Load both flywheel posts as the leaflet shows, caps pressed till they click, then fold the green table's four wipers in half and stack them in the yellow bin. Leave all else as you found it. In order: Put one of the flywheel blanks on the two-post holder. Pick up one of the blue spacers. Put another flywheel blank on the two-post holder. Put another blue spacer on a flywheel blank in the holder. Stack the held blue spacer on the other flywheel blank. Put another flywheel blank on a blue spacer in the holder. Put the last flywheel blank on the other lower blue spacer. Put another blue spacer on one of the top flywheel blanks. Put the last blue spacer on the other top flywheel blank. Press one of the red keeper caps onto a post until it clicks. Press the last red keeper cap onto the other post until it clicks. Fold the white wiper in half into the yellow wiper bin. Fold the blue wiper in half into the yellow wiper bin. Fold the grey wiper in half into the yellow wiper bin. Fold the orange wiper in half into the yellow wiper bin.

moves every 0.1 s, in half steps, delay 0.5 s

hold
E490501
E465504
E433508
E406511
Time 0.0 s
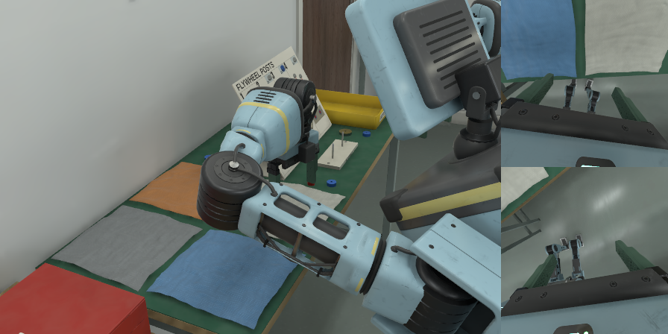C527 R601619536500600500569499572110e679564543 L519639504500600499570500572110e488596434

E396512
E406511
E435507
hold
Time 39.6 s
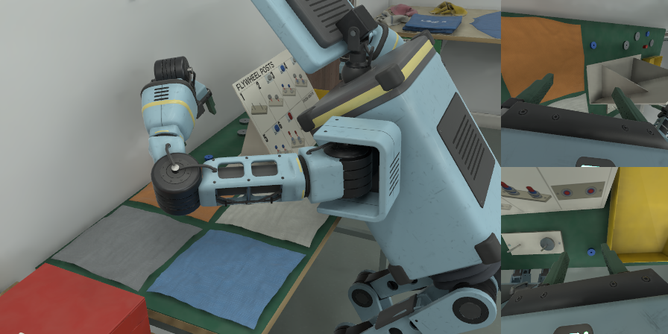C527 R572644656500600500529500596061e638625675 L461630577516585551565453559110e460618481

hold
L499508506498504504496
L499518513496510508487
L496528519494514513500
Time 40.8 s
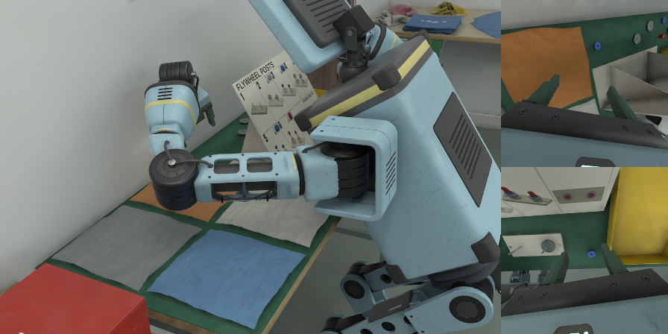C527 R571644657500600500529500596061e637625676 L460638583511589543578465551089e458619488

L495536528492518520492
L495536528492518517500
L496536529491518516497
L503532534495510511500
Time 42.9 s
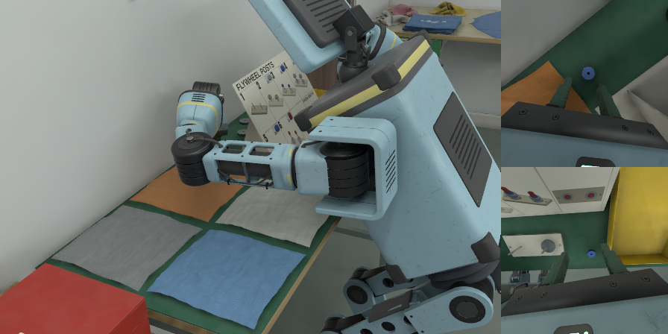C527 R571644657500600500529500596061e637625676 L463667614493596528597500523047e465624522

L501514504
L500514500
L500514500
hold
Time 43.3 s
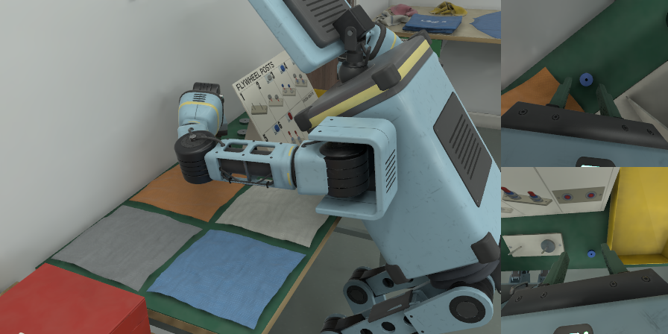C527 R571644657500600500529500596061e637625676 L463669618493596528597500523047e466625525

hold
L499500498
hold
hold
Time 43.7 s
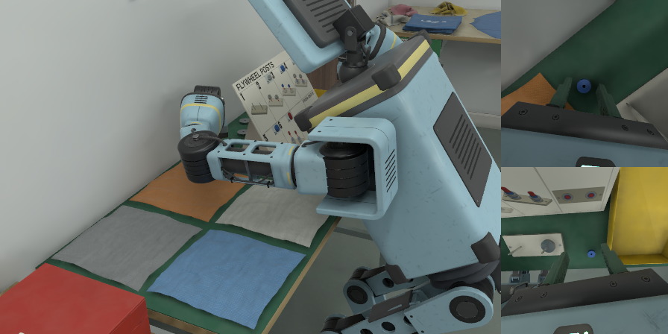C527 R571644657500600500529500596061e637625676 L463672620493596528597500523047e467626527

hold
L499500503
L498502504500500500495
hold
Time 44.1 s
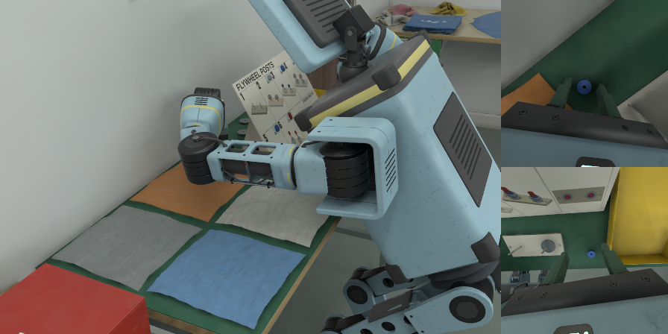C527 R571644657500600500529500596061e637625676 L462673620493596529597500523047e467627527

L500500500500500500495
hold
L500500500500500500495
hold
L500500500500500500495
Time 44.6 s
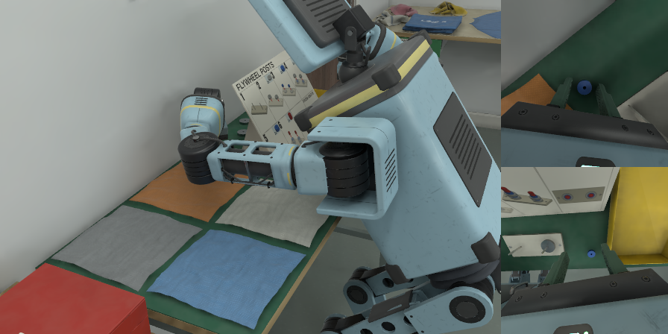C527 R571644657500600500529500596061e637625676 L462673620493596529597500523042e468627528

hold
L500500500500500500495
hold
L500500500500500500495
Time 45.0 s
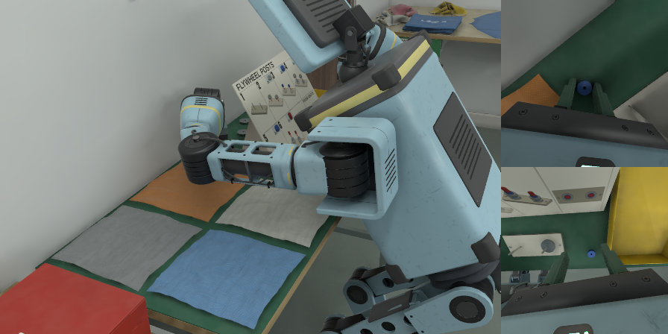C527 R571644657500600500529500596061e637625676 L462673620493596529597500523032e468627528

hold
L500500500500500500495
hold
hold
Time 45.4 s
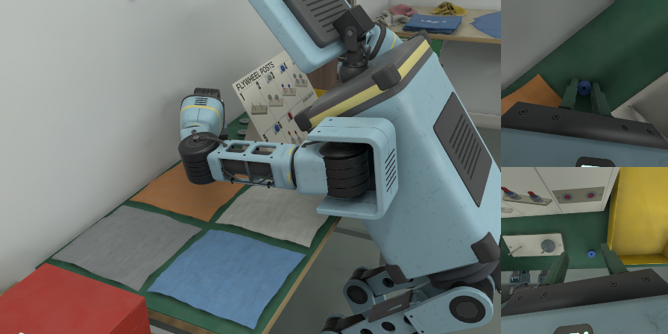C527 R571644657500600500529500596061e637625676 L462673620493596529597500523025e468627528

L499492496
L499482488
L499474477
L498470468
L492470455
L488472446500500500500
L485474442
L486476440
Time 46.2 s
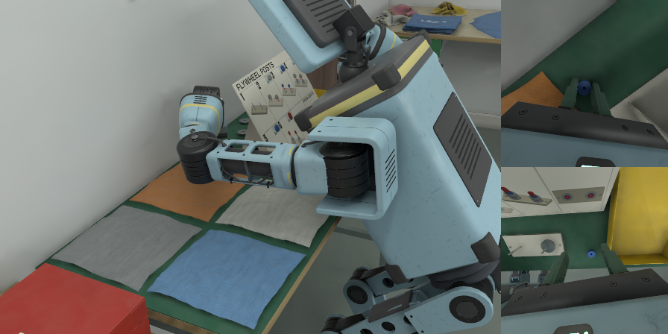C527 R571644657500600500529500596061e637625676 L462671618493596529597500523025e467626526

L488476438500498500500
L491476436500494500500
L503474428499486498500
L513474422499480498500
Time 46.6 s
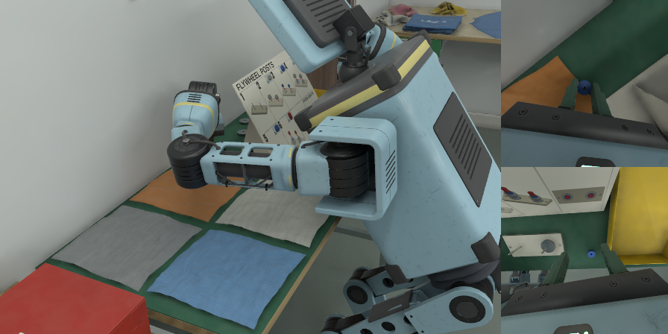C527 R571644657500600500529500596061e637625676 L460664608493595529597500523025e463624517

L518474418500476500500
L523472422500476500500
L536468432500478500500
L549468441499480498500
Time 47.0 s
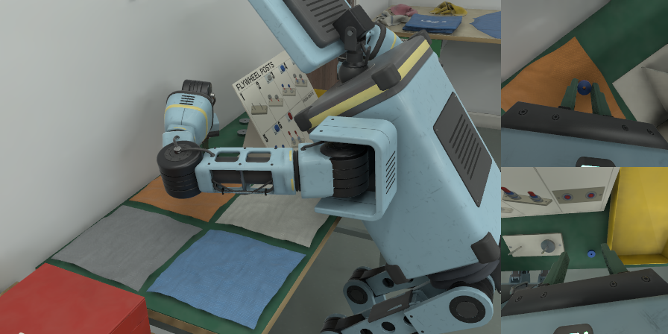C527 R571644657500600500529500596061e637625676 L458659594492595529596500527025e459622504

L557466445499480498500
L556466448499480498500
L548474456499484498500
L534482468500488500500e503480486
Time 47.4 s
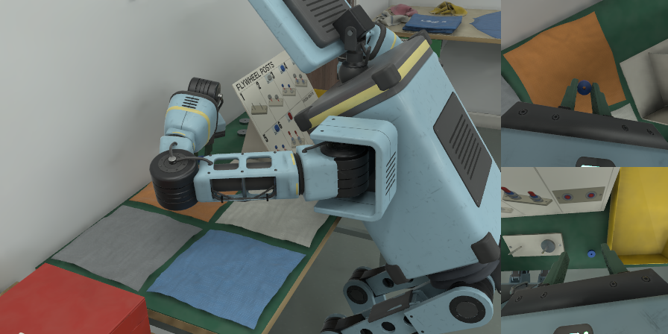C527 R571644657500600500529500596061e637625676 L462652576487595527590500543025e458620489

L516490484
hold
L500500500499500498500
hold
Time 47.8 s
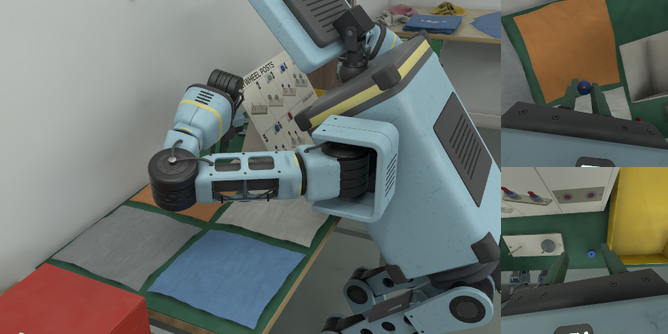C527 R571644657500600500529500596061e637625676 L474645564483595525583500556025e458616481

hold
R505500511500506500500
R510500525500512500500
R513500534500516500500
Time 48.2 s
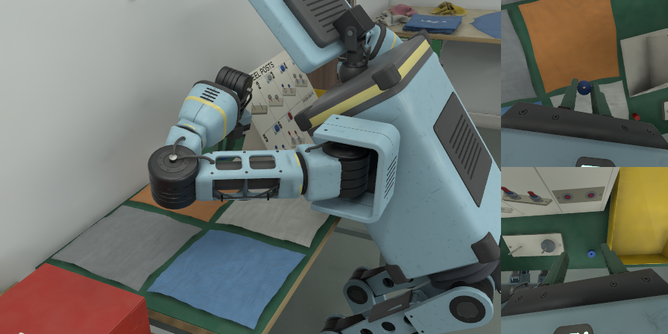C527 R571644657500600500529500596061e637625676 L477643561482595524581500559025e459613479

R514500539502518499500
R516500542502520499500
R518500548500524500500
R518500548500524500500
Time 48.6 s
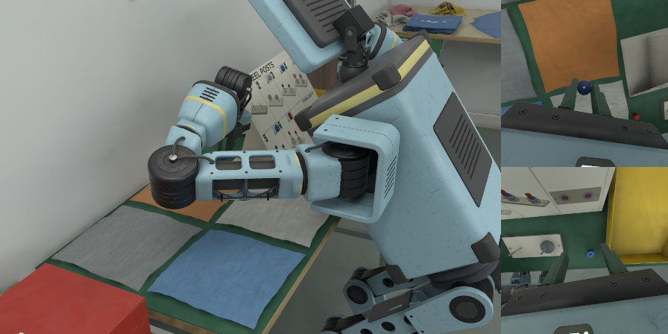C527 R571644658500600500532500595061e638625676 L477643561483595524581500559025e459613479

R514500539502520499500
R510500525502512499500
hold
R499500503500502500500
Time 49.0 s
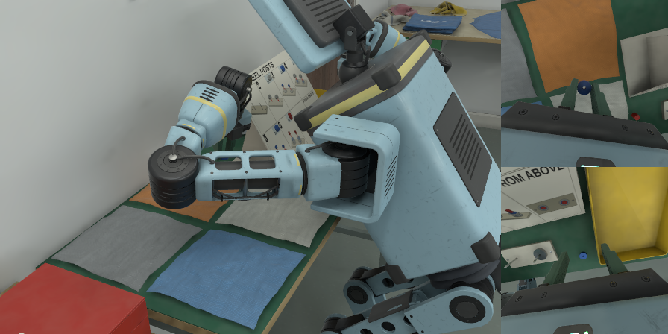C527 R574644667500600500545500590061e643625673 L477643561483595524581500559025e459613479

hold
hold
hold
B498498503
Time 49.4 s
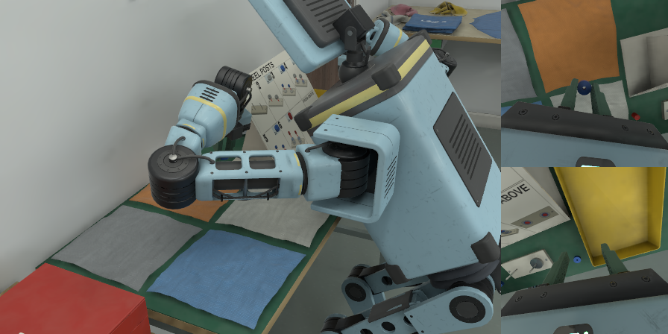C527 R577644674500600500555500583061e646624671 L477643561483595524581500559025e459613479

B496494507
B494491511
B492488514
B490485517
B489482521
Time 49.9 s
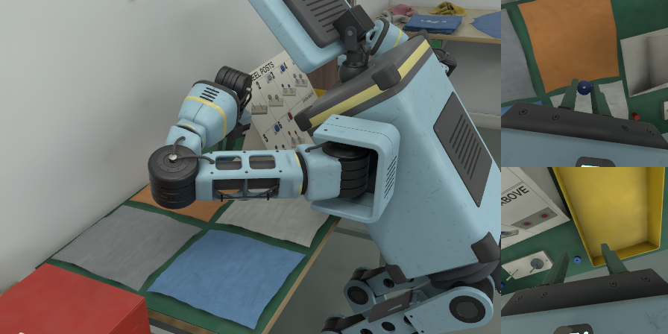C527 R576644675500600500556500583061e646624671 L477643561483595524581500559025e459613479

B487480525
R501500502 L501500502 B485477528
B483474531
B482471534
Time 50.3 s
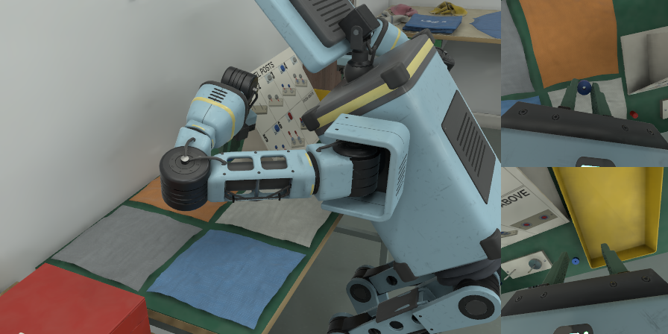C527 R576644676500600500553500585061e646624675 L481643559482595523578500562025e464613477

B481470536
B479468539
B478466541
B478464543
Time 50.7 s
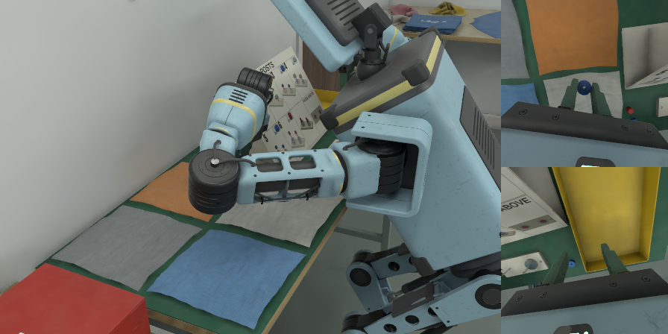C527 R575643680500600500546500589061e645624684 L489643556480595522573500568025e478613474

B477463544
B476462545
B476461546
B475460547
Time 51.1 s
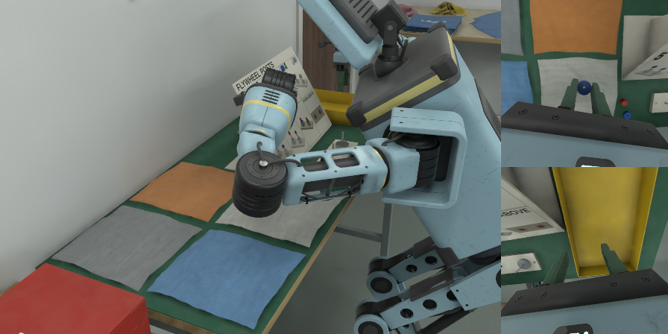C527 R572643686500600500535500594061e642624697 L502644553477595519565500576025e500613470

B475460547
B475460547
B476461547
B476462547
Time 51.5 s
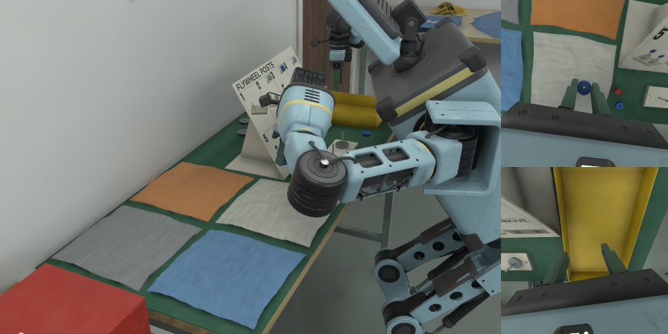C527 R569643693500600500522500598061e636624713 L517643551475595516554500584025e526613468

B476462545
B477463544
B478464542
B478466541
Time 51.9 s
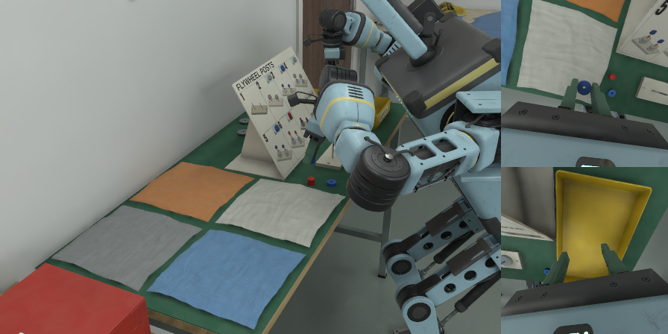C527 R564644699500600500507500600061e627624728 L534643551473595512541500591025e554613470

B479468539
B481470536
B482472533
B483474531
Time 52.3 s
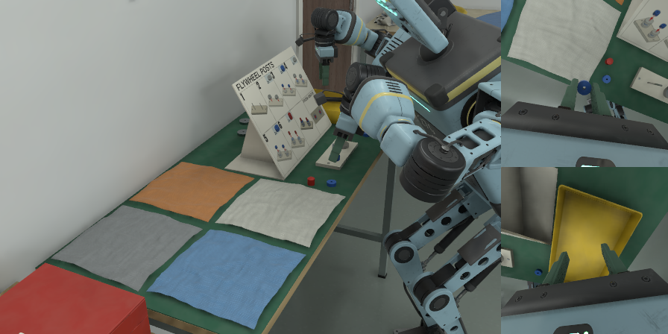C527 R558644704500600500493500600061e617624742 L549643553471595508528500596025e581613476

B485477528
B487480524
B489483521
B490485518
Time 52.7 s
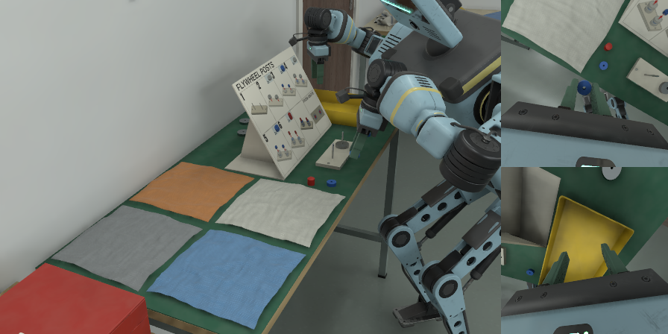C527 R553643708500600500482500598061e607624753 L561643557471595505516500599025e603613485

B492488514
B494492510
B497495506
B499498503
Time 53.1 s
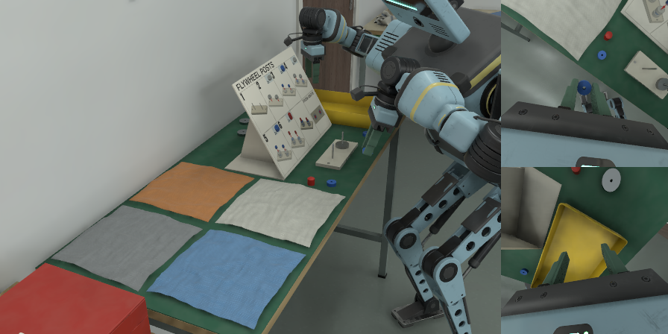C527 R549644710500600500474500596061e598624759 L570643561470595502508500600025e618613492

hold
hold
hold
hold
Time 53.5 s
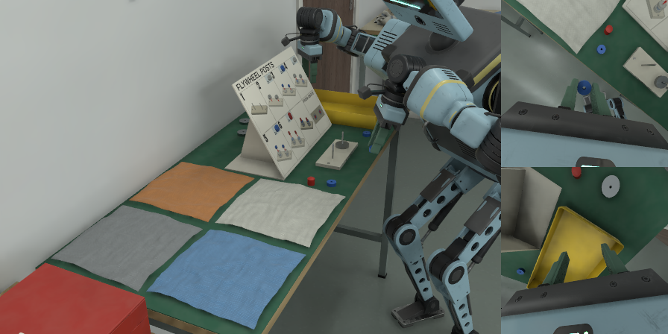C527 R547644711500600500470500595061e594624763 L574643563470595501504500600025e626613497

E498500
E484501
E456503
E422505
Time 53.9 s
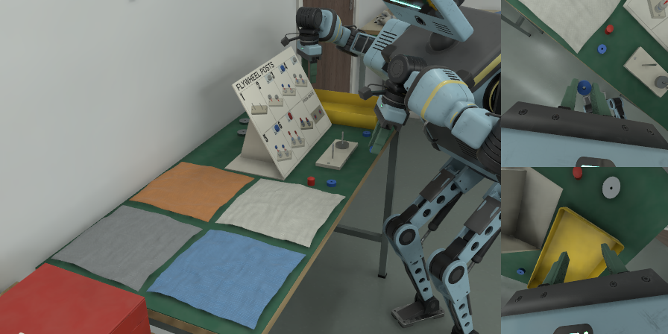C527 R547644711500600500470500595061e593624763 L574643562470595501504500600025e626613497

E396507
E384508
E392508
E417506
E451503
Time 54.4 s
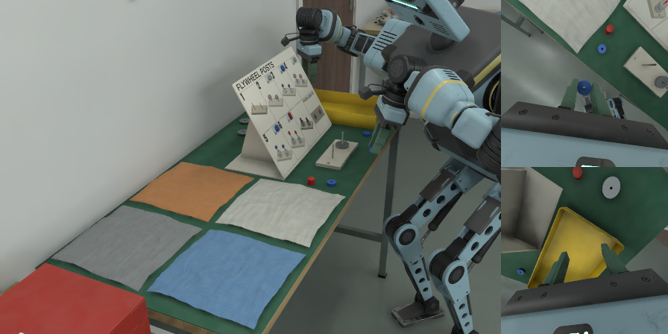C527 R547644711500600500470500595061e593624763 L574643562470595501504500600025e626613497

hold
hold
hold
hold
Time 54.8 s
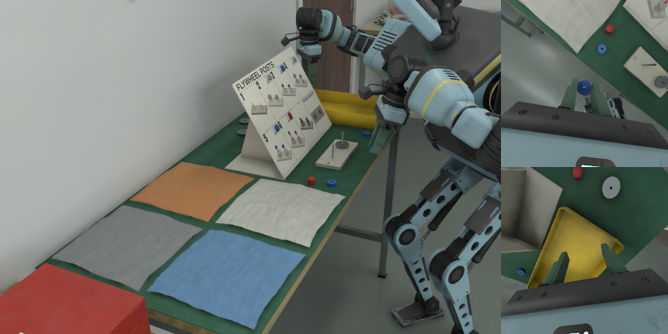C527 R547644711500600500470500595061e593624763 L574643562470595501504500600025e626613497

hold
hold
R492504512500506500500
R482508525500512500500
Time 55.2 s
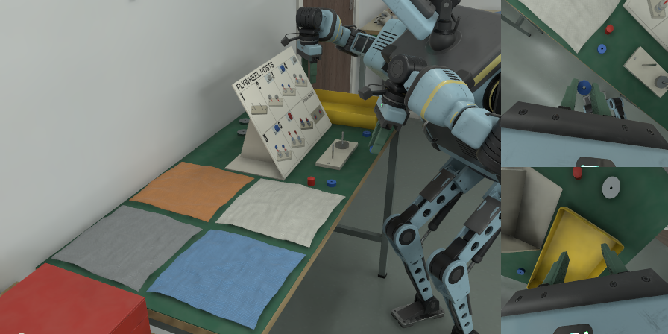C527 R547644711500600500470500595061e593624763 L574643562470595501504500600025e626613497

R475514539500518500500
R468518548500524500500
R463520552500526500500
R463520552500524500500e507498501
R470516543500520500500
R480510530501514502500
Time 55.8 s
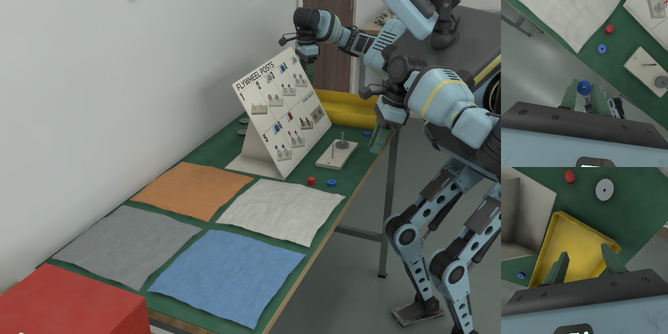C527 R544645714500600500476500597061e594625763 L574643562470595501504500600025e626613497

R489506515501508502500
hold
hold
hold
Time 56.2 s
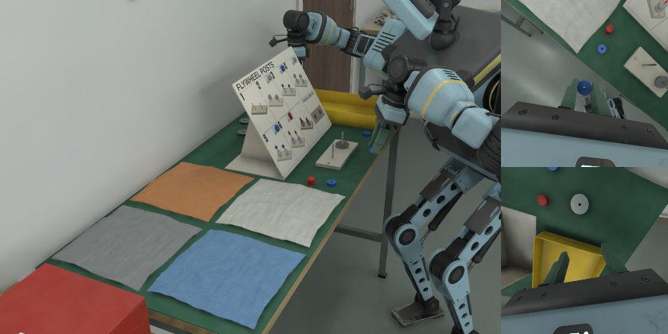C527 R536649725501600499494501600061e597626764 L574643562470595501504500600025e626613497

hold
hold
hold
R499500498
R498502494
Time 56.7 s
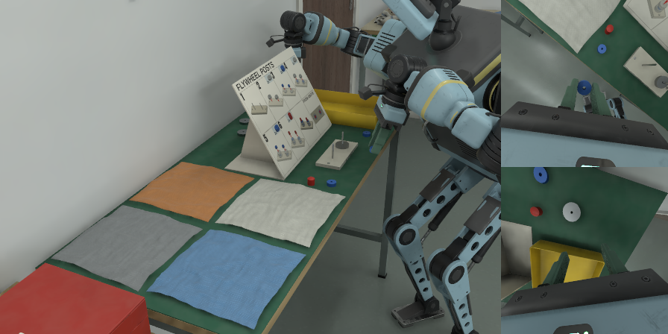C527 R534650728500600500499500600061e597626764 L574643562470595501504500600025e626613497

R497504493499498498500
R497504493
R494506492497498499500e492506497
R494506490e490510496
R492506486498500501500e490508496
R491508484497498499500e487506495
R491508484e484504494
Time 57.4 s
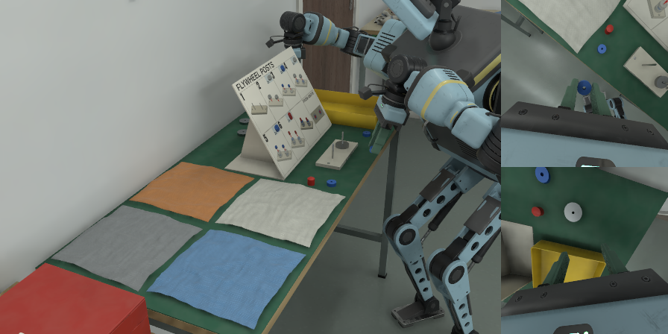C527 R534650727500600499498501600061e596626764 L574643562470595501504500600025e626613497

R490508482497498499500e484504494
R490508480496498500500e487504495
R488508481496496500500e487502495
R487508479e482502492
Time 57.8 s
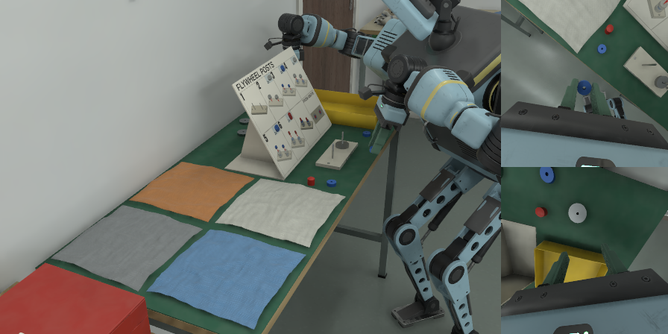C527 R533652725501600498498502600061e594627763 L574643562470595501504500600025e626613497

R488506477498498501500e482502492
R489506479498498501500e484500494
R487506479497498499500e484500494
R485506480498498501500e484498494
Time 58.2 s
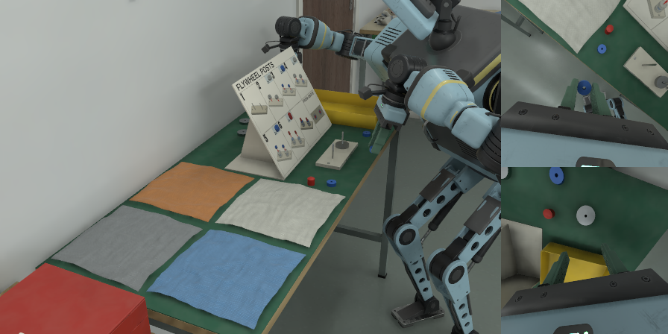C527 R531653721502600496496504600061e591628762 L574643562470595501504500600025e626613497

R487504479500498500500e482494492
R488504481e482492492
R487502484500498500500e481494491
R488502486e484496492
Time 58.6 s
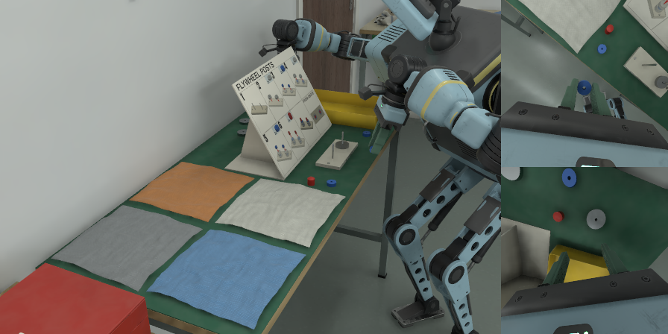C527 R528655717502600495494505600061e588628760 L574643562470595501504500600025e626613497

R488500486501498502500e487488495
R488500488503500501500e487488495
R490500491503502501500e490490496
R489500494503502501500e492492497
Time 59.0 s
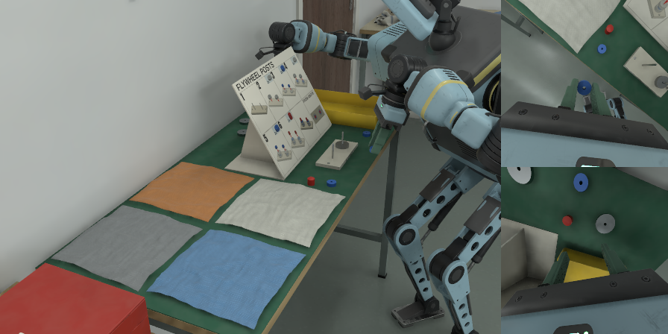C527 R525656713502600494493506600061e584627759 L574643562470595501504500600025e626613497

R490500498503502501500e492486497
R489498500503502501500e495488498
R490500502503504501500e495488498
R491500504503504501500e498482501
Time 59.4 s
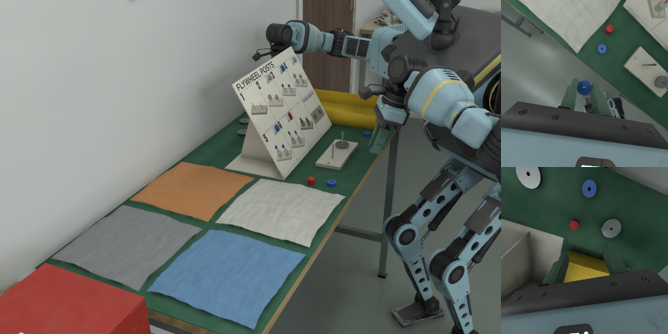C527 R523656710502600496493505600061e580624757 L574643562470595501504500600025e626613497

R493500505503506501500e501488502
R493498509503506501500e502488504
R494502511503506501500e501488502
R494500511503506501500e502488504
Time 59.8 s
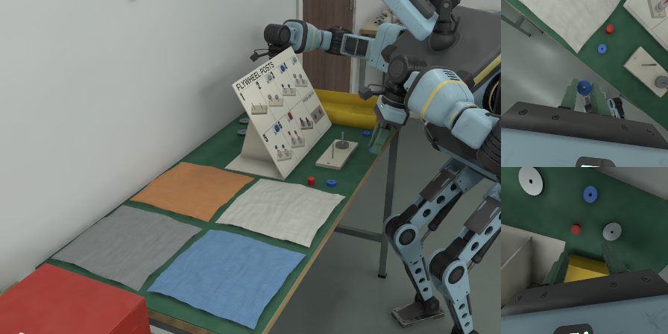C527 R521656710501600498495502600061e579622757 L574643562470595501504500600025e626613497

R496502512503506501500
R497502514503506501500
R497504514500508500500
R497502514500508500500
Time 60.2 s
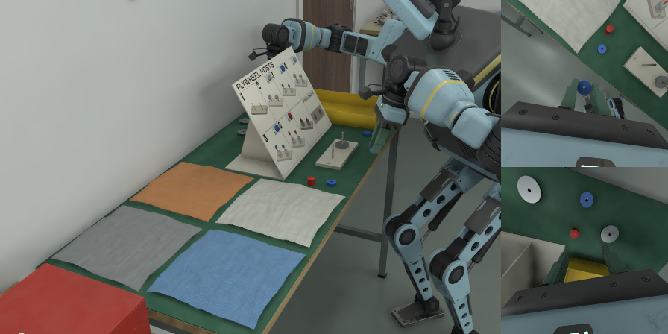C527 R519656711500600499499501600061e578619757 L574643562470595501504500600025e626613497

R499502513500506500500e506494504
R499504513500506500500e506494504
R499504513500506500500e507494506
R499504513501506502500
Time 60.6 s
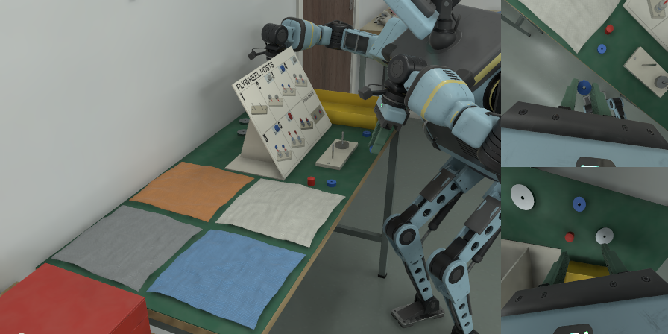C527 R518657715500600501504499600061e580616757 L574643562470595501504500600025e627613497

R500504511500506500500e507494506
R502504510500506500500
R500504511500504500500
R501506508500504500500
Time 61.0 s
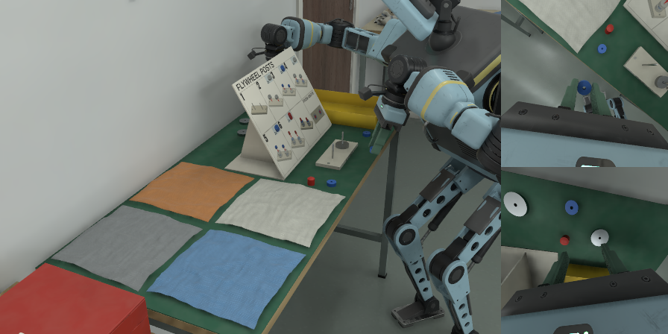C527 R518657718500600501510499600061e581615758 L574644562470596501504500600025e626613497

R500506506500504500500
R500504506500504500500e502506504
R500502506
hold
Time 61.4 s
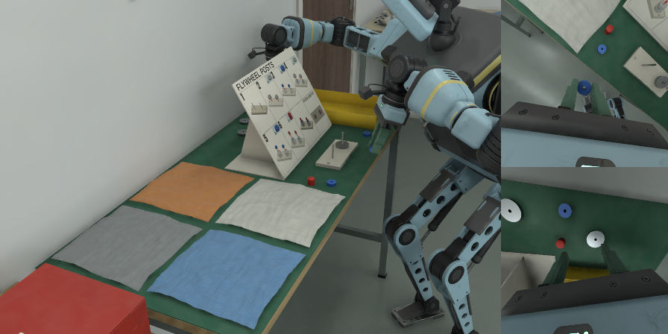C527 R518658720499600501514499599061e583613759 L574643562470595501504500600025e626613497

R501502502
Re499506503
hold
hold
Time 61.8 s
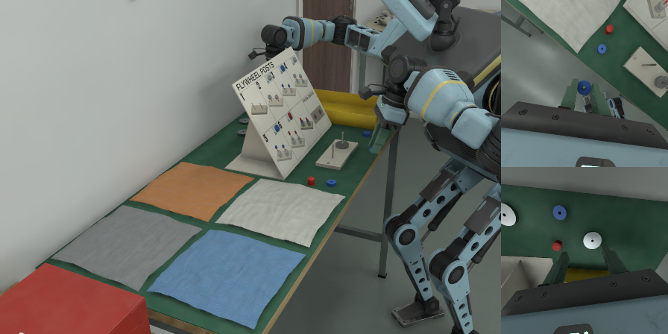C527 R518659722500600501517499599061e584612759 L574643562470595501504500600025e626613497

hold
hold
hold
R503504501
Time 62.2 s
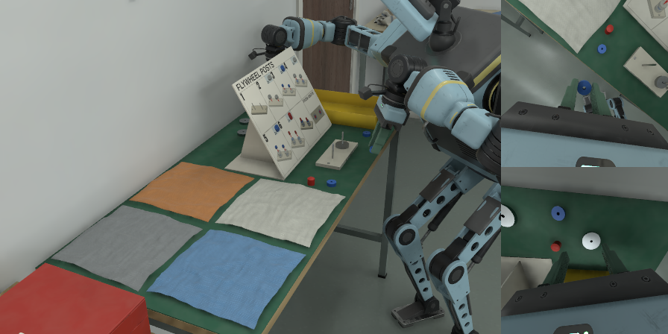C527 R518660723500600501518499598061e584613759 L574643562470595501504500600025e626613497

hold
Re499504503
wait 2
R500516506
R502530514
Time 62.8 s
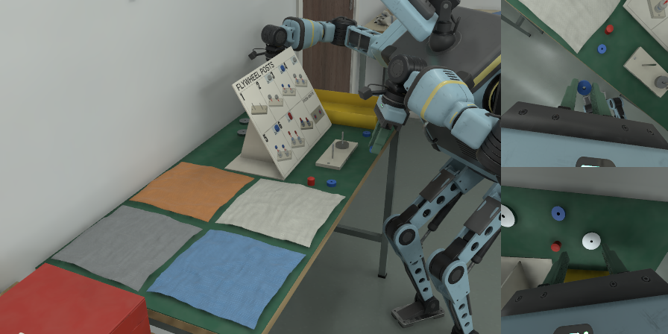C527 R518660723500600501518499598061e584613759 L574643562470595501504500600025e626613497

R503536518
R502536516
R502530510
R502524504500502500500
